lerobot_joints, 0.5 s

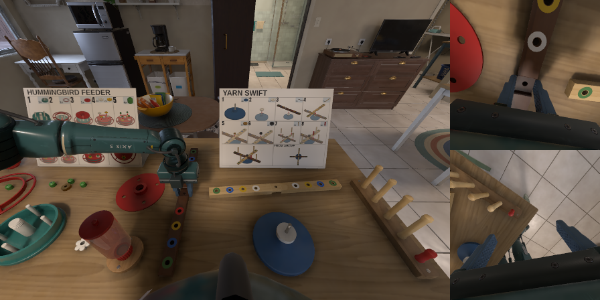R joints 99 109 -75 117 -82 111 -130, 245 -505 1086, 1 0 -100, -65 -76 0, 110. L joints 92 36 -111 100 -92 70 -114, 453 153 880, 0 0 -100, 3 -100 0, 32. Torso joints 413. Base. Camera 115 3 1350, 77 3 -64, 4 -100 0
{"right_j1.pos": 99.1, "right_j2.pos": 109.3, "right_j3.pos": -75.4, "right_j4.pos": 117.1, "right_j5.pos": -82.1, "right_j6.pos": 111.3, "right_j7.pos": -130.3, "right_grip.pos": 100, "left_j1.pos": 92.4, "left_j2.pos": 36.2, "left_j3.pos": -111.3, "left_j4.pos": 100.3, "left_j5.pos": -91.7, "left_j6.pos": 70.1, "left_j7.pos": -114.4, "left_grip.pos": 29, "t1.pos": 412.5, "forward.pos": 0.0, "left.pos": 0.0, "turn_left.pos": 0.0}

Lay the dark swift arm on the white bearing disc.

{"right_j1.pos": 99.1, "right_j2.pos": 109.3, "right_j3.pos": -75.4, "right_j4.pos": 117.1, "right_j5.pos": -82.1, "right_j6.pos": 111.4, "right_j7.pos": -130.3, "right_grip.pos": 100, "left_j1.pos": 101.4, "left_j2.pos": 32.4, "left_j3.pos": -106.8, "left_j4.pos": 105.2, "left_j5.pos": -83.4, "left_j6.pos": 77.6, "left_j7.pos": -96.8, "left_grip.pos": 0, "t1.pos": 412.4, "forward.pos": -0.2, "left.pos": 0.2, "turn_left.pos": 0.0}
